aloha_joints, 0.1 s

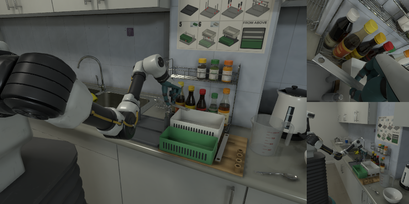R joints 46 5 78 -20 -96 27, 598 -344 1013, -10 -6 -99, 78 -62 -4, 6, tips 15 33 124, 15 63 125, 7 45 62, -10 42 56, -22 42 51. Torso joints 379. Base. Camera -266 -458 1376, 90 21 -38, 22 -98 -1
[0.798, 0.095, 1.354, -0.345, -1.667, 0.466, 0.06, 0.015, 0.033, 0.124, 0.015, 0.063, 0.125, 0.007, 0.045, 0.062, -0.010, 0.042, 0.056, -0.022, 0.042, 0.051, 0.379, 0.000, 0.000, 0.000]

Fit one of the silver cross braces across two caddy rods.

[0.818, 0.015, 1.316, -0.300, -1.564, 0.334, 0.00, 0.016, 0.045, 0.120, 0.017, 0.050, 0.121, 0.007, 0.045, 0.062, -0.010, 0.042, 0.056, -0.021, 0.041, 0.051, 0.379, 0.000, 0.000, 0.000]
